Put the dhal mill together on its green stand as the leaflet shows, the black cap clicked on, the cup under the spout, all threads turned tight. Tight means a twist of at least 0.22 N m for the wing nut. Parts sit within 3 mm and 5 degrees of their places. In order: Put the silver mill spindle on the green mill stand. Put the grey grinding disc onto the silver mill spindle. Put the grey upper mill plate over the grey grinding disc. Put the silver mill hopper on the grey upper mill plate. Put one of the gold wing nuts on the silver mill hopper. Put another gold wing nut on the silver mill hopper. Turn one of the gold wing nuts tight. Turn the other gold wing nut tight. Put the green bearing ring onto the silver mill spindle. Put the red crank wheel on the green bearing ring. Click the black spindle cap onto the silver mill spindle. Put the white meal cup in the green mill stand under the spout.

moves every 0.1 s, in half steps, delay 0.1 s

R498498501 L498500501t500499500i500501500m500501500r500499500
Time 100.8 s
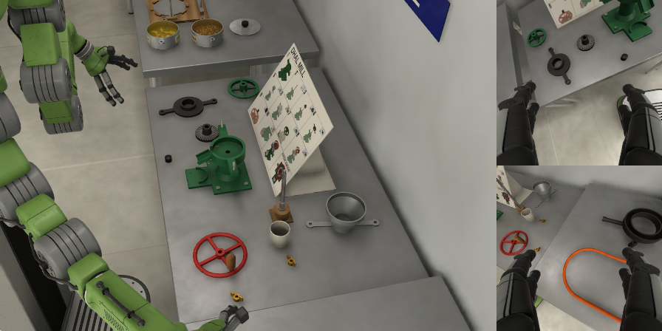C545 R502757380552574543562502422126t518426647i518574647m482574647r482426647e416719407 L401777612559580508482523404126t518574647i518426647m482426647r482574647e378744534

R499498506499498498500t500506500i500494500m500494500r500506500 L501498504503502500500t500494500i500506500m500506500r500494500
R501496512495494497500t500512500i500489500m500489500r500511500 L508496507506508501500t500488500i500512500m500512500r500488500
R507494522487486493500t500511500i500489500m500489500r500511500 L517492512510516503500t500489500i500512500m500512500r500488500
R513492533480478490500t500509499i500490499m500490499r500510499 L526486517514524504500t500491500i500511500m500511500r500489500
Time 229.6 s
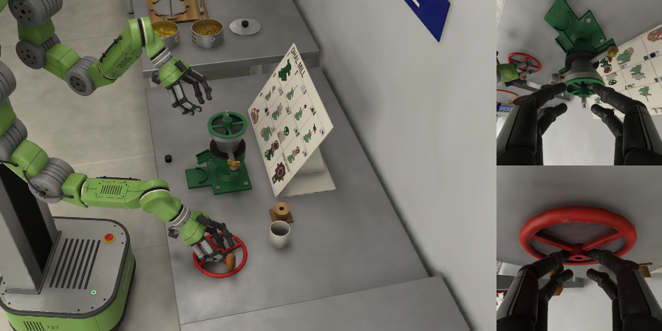C545 R484817479569571485521500598021t518481648i518519648m482515647r482486646e368782511 L462762566557575465555496583038t519527647i518473646m482473646r482527646e373766607

Rt500513493i500481491m500484492r500516492 L465552520504540505500
Rt500524486i500466480m500472482r500528482 L466556519504540505500
Rt500529483i500462475m500469479r500531479 L466556519504540505500
Rt500529485i500463477m500476485r500524485 L466558519505540503500
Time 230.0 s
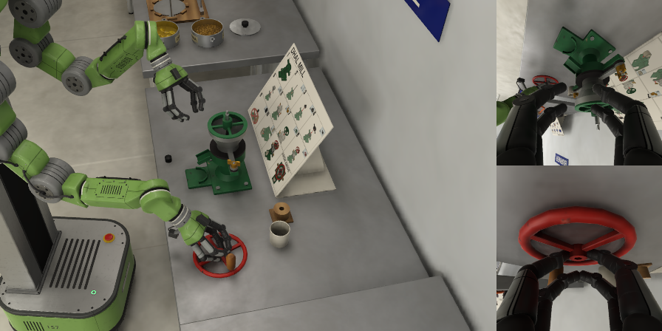C545 R484818480569571485521500598019t518482646i518517646m482505641r482495640e368782511 L455774569543577453577496564038t519527647i518473646m482473646r482527646e368770612

Rt500530484i500460475m500474484r500526484 L466556519505540503500
Rt500524489i500467482m500481490r500519490 L466556519505538506500
Rt500518493i500475489m500489496r500511496 L466554519505538506500
Rt500514495i500481492m500494498r500506498 L467556516504540505500
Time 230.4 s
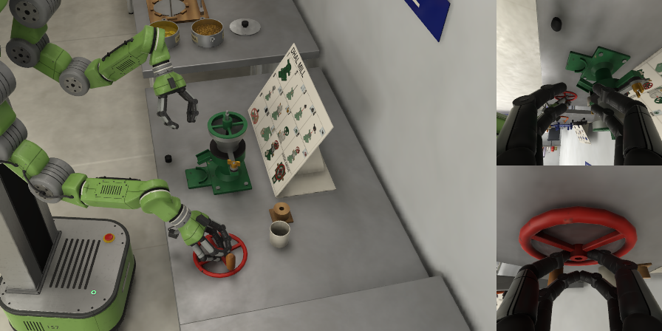C545 R484817480569571485521500598019t519482646i518517646m482506642r482495642e368782511 L448785572527580446591496541038t519527647i518473646m482473646r482527646e365772614

L467556516505540503500
Rm500493497 L467556516505538503500
L467554516505538503500
L468554515504538505500
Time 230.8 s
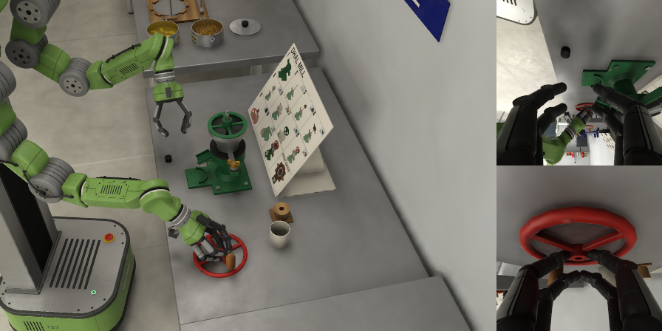C545 R484817480569571485521500598020t519481646i518517646m482506642r482495642e368782511 L442796575512582444598498517038t519527647i518473646m482473646r482527646e364774616

L471550515504536505500
L476540511504528505500
L483524508504518502500
L491510505
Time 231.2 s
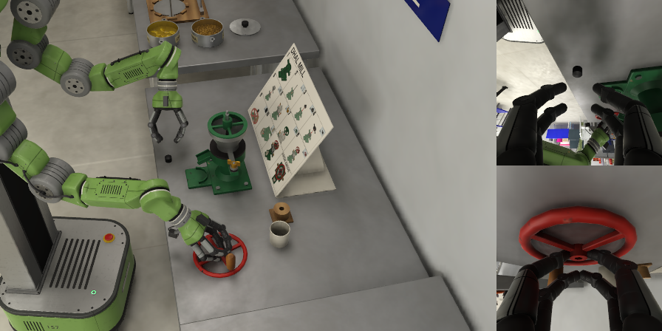C545 R484817480569571485521500598020t519481646i518517646m482506642r482495642e368782511 L437804577498583445600500497038t519527647i518473646m482473646r482527646e364774616

hold
L498500501500500500500
hold
hold
hold
